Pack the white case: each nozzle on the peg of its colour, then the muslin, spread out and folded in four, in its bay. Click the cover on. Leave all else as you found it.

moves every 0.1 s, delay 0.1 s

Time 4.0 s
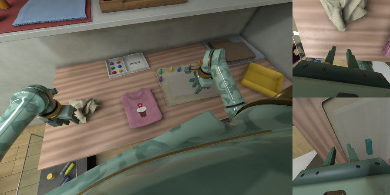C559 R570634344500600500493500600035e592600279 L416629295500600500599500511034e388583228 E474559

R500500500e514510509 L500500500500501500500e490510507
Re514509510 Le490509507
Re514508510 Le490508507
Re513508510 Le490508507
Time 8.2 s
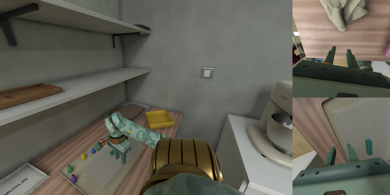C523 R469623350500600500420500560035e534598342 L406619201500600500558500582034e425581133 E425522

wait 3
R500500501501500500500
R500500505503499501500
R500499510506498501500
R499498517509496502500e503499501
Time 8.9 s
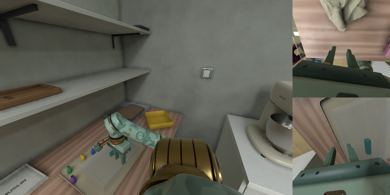C522 R469623351499600503419498559035e534599342 L406619200500600500557500582034e425581133 E425522

R498497523512494503500e504499501
R498495529515493503500e505500499
R498491535518492503500e505500498
R497487539522491503500e506500497
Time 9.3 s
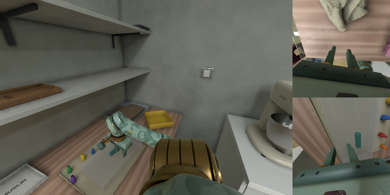C522 R468621362494598521415484550035e536598342 L406618200500600500557500582034e425581132 E425522

R497482543525490503500e507501497
R496475546528489502500e508501497
R496468546531488501500e508501496
R495460545534487500500e509500495
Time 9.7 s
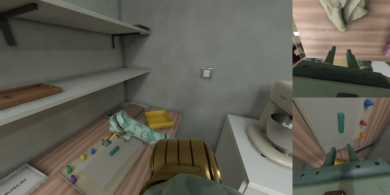C522 R466613380485583554410467527035e539598341 L406618200500600500557500582034e425581132 E425522

R496452543537486499500e510501494
R495444537538486497500e510501495
R495438530540486495500e511500495
R494433522541486494500
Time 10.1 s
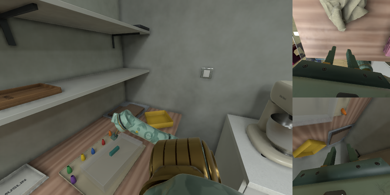C522 R464591398473546585407465489035e542598340 L406618200500600500557500582034e425581132 E425522

R495431512542487492500
R497431504544489491500
R502434498545492491500e516499492
R504443492545494490500e519497491
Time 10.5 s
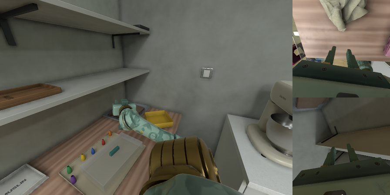C522 R462563402459494591409494459035e547597338 L406618200500600500557500582034e425581132 E425522

R501455484544494487500e519495491
R494469476541492482500e519495490
R488485471537491478500e518495491
R484501471533491475500e517494492
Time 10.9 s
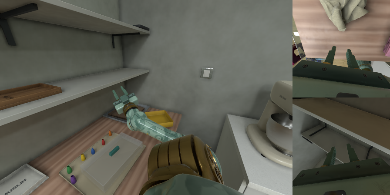C522 R461546395444454569417539460035e555595335 L406618200500600500557500582034e425581132 E425522

R482516474528491472500
R484528478524492469500
R488537483520493468500
R493542489517495469500
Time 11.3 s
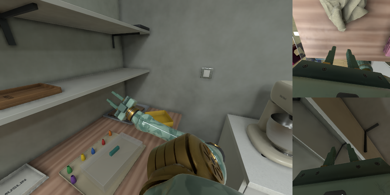C522 R454554384419461543448582476035e562592332 L406618200500600500557500582034e425581132 E425522

R498544495513497471500e511492495
R503543500510499473500e511491496
R506540503508500475500e509492497
R509534504507500479500e507493498
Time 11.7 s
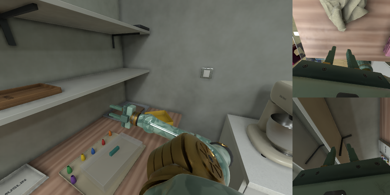C522 R454572383407491536487599491035e567589329 L406618200500600500557500582034e425581132 E425522

R509527505505500483500e507494498
R508521505503501487500
R506513503502501492500
R503506501501500496500
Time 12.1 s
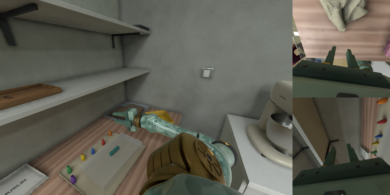C522 R457583385407510536510599498035e570586328 L406618200500600500557500582034e425581132 E425522

hold
R500500500
hold
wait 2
R498501498499500500500
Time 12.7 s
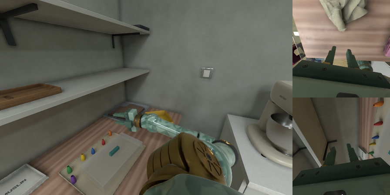C522 R458584385408512536512599499035e570586328 L406618200500600500557500582034e425581132 E425522

R492504494498498500500e495506501
R486508488496496500500e492508503
R480511483495494500500e489509505
R474513477494492499500e485511506
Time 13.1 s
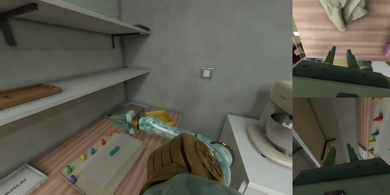C522 R453587381406513532513599495035e568587329 L406618200500600500557500582034e425581132 E425522

R468514470493490499500e481513508
R464515463492488498500e477514509
R460515456491485497500e474513511
R458513449491483497500e470512513
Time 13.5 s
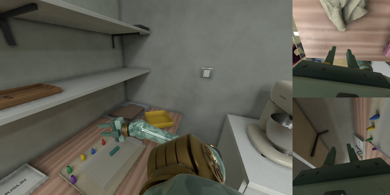C522 R439593368403518515516598487035e560594332 L406618200500600500557500582034e425581132 E425522

R459512443493481496500e467511514
R460510437494479495500e464509515
R463507432496478493500e461505516
R469506430498477492500e460502516
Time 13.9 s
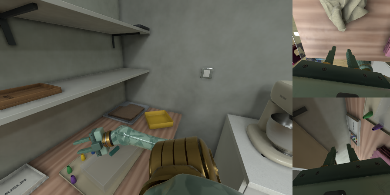C522 R421598343404524486527595483035e546598337 L406618200500600500557500582034e425581132 E425522

R475506429500476491500e459498516
R482508431503476490500e458494517
R490509435506476489500e459489517
R497511441508476488500e460485517
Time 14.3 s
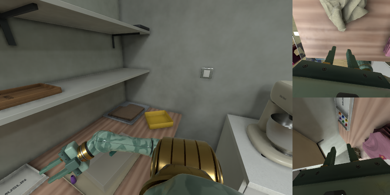C522 R411601313418537456543590497035e528598344 L406618200500600500557500582034e425581132 E425522

R504513450511477487500e461481516
R510516461513479487500e465477515
R514519473515481487500e469474514
R518520485517484486500e472472513
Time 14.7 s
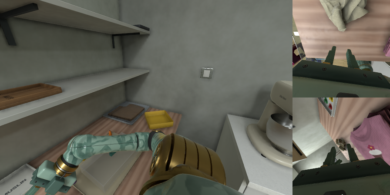C522 R413608293443559442555579527035e512592350 L406618200500600500557500582034e425581133 E425522

R520520496518486486500e476472512
R520519506519488487500e479471511
R520518515519491487500e483471510
R521515521519493488500e488472508
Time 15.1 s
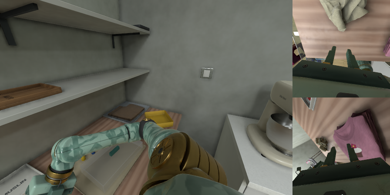C522 R421617293468582453560556557035e502579355 L406618200500600500557500582034e425581133 E425522

R520512525518494488500e491473507 L501499500
R519509529517496489500e493474506
R518507531516498490500e496477506
R517505530514499491500e498480505
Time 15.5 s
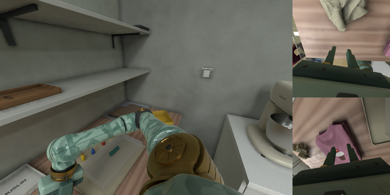C522 R429622304485596475562529573035e498568358 L406618201500600500557500582034e425581133 E425522

R516502527512499492500e500482504
R514500525511499493500e500484503
R512500522509500494500e500487502
R510500518507501495500e502491502
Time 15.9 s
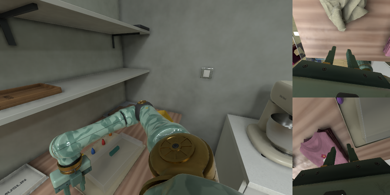C522 R435623316495600493563509577035e498560360 L407618200500600500557500582034e425581132 E425522

R508499514506500497500e501493501
R505499509504500498500e501495501
R503499504e500497500
hold
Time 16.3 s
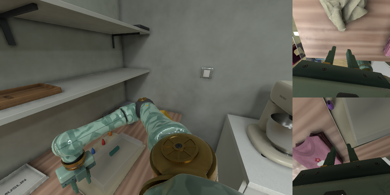C522 R438623321499600500564501577035e499557361 L407618200500600500557500582034e425581132 E425522

hold
R500500500
R500499500 L500499500
Re499502500 Le497500500
Re499504501 Le495501500
Re499506502 Le494502499
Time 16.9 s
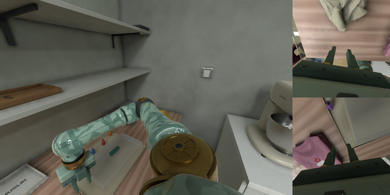C522 R438622321500600500564500577035e499556361 L406618201500600500557500582034e425581133 E425522

Re499507502 Le493501499
Re499508502 L501498500e492502499
R500498500e499509502 Le491503499
Re499511503 Le490503499
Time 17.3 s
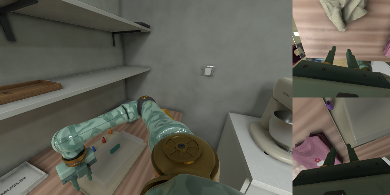C522 R440618321500600500564500577035e500554361 L408613200500600500557500582034e424577132 E425522

Re498513503 Le489503499
Re498513503 Le488503499
R501499499e497514503 Le488503500
Re497514503 Le488503500
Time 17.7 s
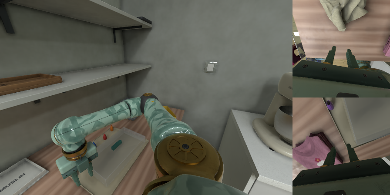C522 R443609320500600500564500577035e503551362 L412604199500600500557500582034e422570130 E425522

Re497514503 L501499500e489503500
Re497514503 Le490503500
Re496513502 L501500500e490503500
R500500500e496514503 Le490503500
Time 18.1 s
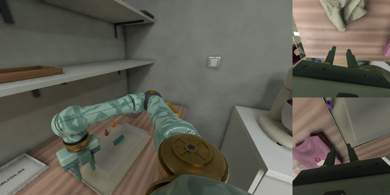C522 R447600319499600500564500577035e507548362 L416595198500600500557500582034e422562129 E425522

Re495514503 Le490503501
Re495514502 Le490504501
Re496512502 Le492503501
R501500499e496511502 L501500499e494503501
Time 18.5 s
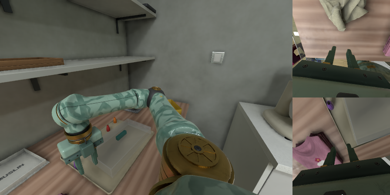C522 R452591318500600500564500577035e509545362 L420586197500600500557500582034e422554128 E425522

Re496508501 Le495502501
Re497507501 L500501500e496502501
R500501500e498505501 Le497502501
Re499504501
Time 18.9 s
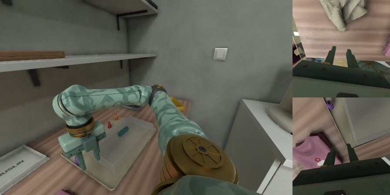C522 R455585317500600500564500577035e511543362 L423580196500600500557500582034e422549128 E425522

hold
R500500500
hold
hold
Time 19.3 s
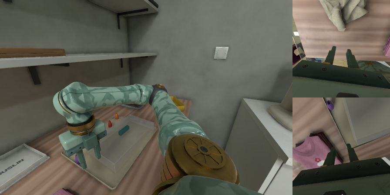C522 R456583317500600500564500577035e511542362 L424578196500600500557500582034e423548128 E425522

hold
hold
B500499506
B500497517
B499494530
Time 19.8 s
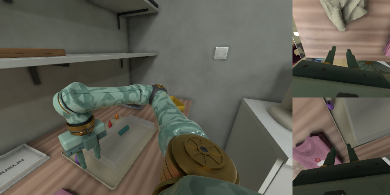C522 R455583317500600500564500577035e511542362 L424579196500600500557500582034e422548128 E425522

B499491542
B498489554
B498487563
B499486569
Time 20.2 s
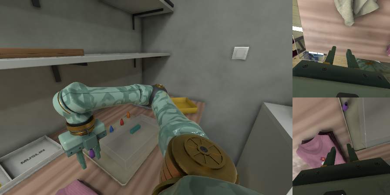C522 R455583317500600500564500577035e511542362 L424579196500600500557500582034e422548128 E425522

B499485575
B499485577
B498485576
B498485574
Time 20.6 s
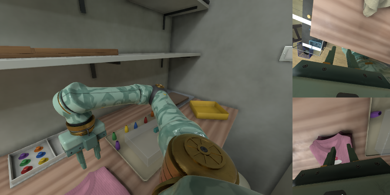C522 R455584317500600500564500577035e511542362 L424579196500600500557500582034e423548128 E425522

L501500500 B499486569
B499488563
B499490554
B499492542
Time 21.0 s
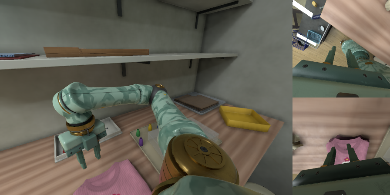C522 R455584317500600500564500577035e511542362 L424579196500600500557500582034e423548128 E425522

B499494529
B499497516
hold
hold
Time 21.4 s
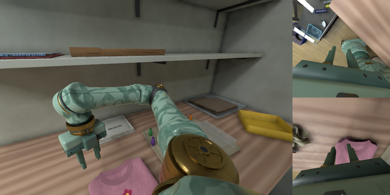C522 R455584317500600500564500577035e511542362 L424579196500600500557500582034e422548128 E425522

hold
hold
hold
E501501
E515509
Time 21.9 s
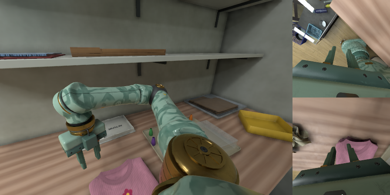C522 R455583317500600500564500577035e511542362 L424579196500600500557500582034e422548128 E425522

E538523
E558535
E559536
hold
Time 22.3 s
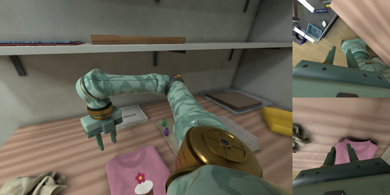C528 R470581323500600500575500566035e532540359 L420577209500600500569500572034e408546142 E434528

hold
hold
hold
hold
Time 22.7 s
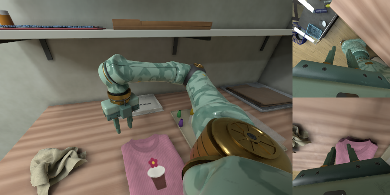C532 R480580326500600500582500558035e546538355 L418575218500600500576500564034e399545152 E440531

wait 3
Re498504500
Re498510501
hold
Re498510501
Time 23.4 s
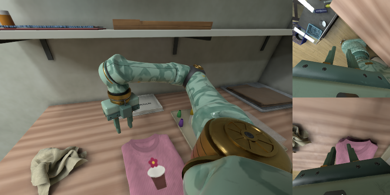C532 R480580326500600500582500558035e545541356 L418575218500600500576500564034e399545152 E440531

hold
hold
hold
R510500504
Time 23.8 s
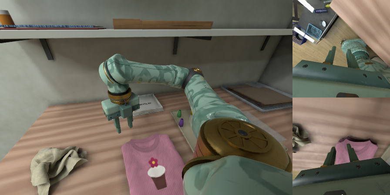C532 R480580326500600500582500558035e545543356 L418575218500600500577500564034e399545152 E440531

R521501510
R534502516
R542502520
R548503522
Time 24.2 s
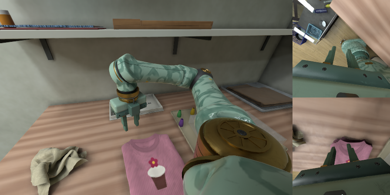C532 R488580330500600500582500558035e555543354 L418575218500600500576500564034e399545152 E440531

R549503523
R549503523
R550503524
R550503524
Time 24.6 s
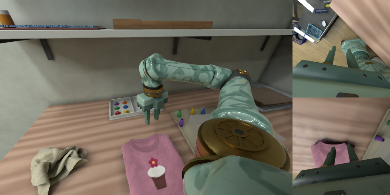C532 R508582340499600500582501558035e580540342 L418575218500600500576500564034e399545152 E440531

R549503523e536503464
R549503523e530508466
R548503523e524509469
R549503524e519508472
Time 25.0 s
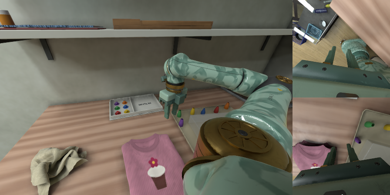C532 R529583351499600500582501558035e597541326 L418575218500600500576500564034e399545152 E440531

R549503524500499499500e516510475
R549503524e512511479
R550503524e509512483
R550504524e507512486
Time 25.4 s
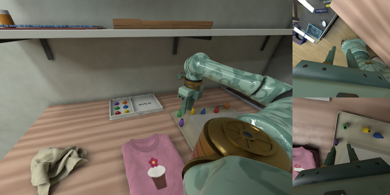C532 R550585361499600500581501558035e604545315 L418575218500600500577500564034e399545152 E440531

R548503524e504512491
R548504524e501512496
R545504523e499511500
R535504518e498509502
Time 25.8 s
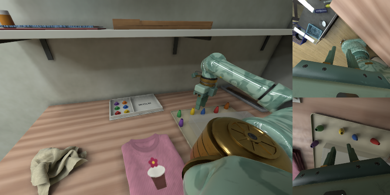C532 R571587371500600499581501558035e606550310 L418575218500600500576500564034e399545152 E440531

R524503513
R511501507
hold
hold
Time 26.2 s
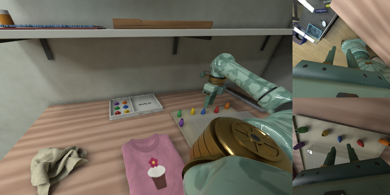C532 R582588377500600500581500558035e605553311 L418575218500600500577500564034e399545152 E440531

R500499500
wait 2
R500499500
hold
R500499500
R501499500
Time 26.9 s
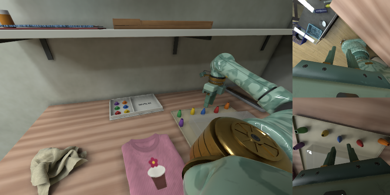C532 R582588377500600500581500558035e605552311 L418575218500600500577500564034e399545152 E440531

hold
hold
R497507502
R495516504
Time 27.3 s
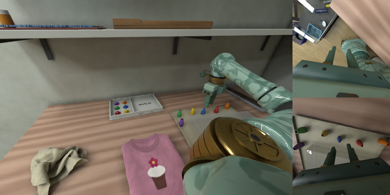C532 R582588377500600500581500558035e605552311 L418575218500600500577500564034e399545152 E440531

R496523505e496518502
R497526503e496520501
R498525501500500501500e497519499
R500522500e497515497
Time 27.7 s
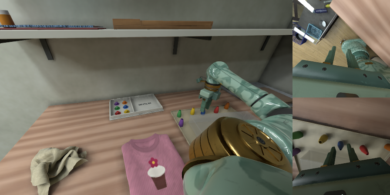C532 R580598379500600500581500558035e604559312 L418575218500600500576500564034e399545152 E440531

R500518500e497514498
R500512500
R501506499
R501504499
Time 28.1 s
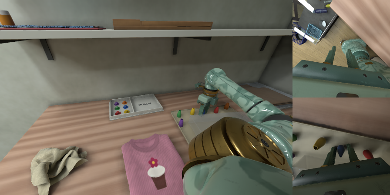C531 R580604380500600500581500558035e603564312 L418575218500600500576500564034e399545152 E440531

hold
hold
R501499499
R501495499499500500478
R501494499
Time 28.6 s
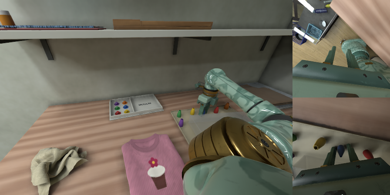C532 R580604379500600500581500558035e603564311 L418575218500600500576500564034e399545152 E440531

R500496499
R500499500
hold
hold
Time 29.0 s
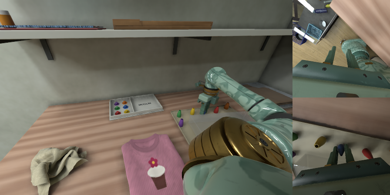C532 R580603379500600500581500558021e603563312 L418575218500600500577500564034e399545152 E440531

R500499500500500500490
hold
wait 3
R500490499
R500478500e502488501
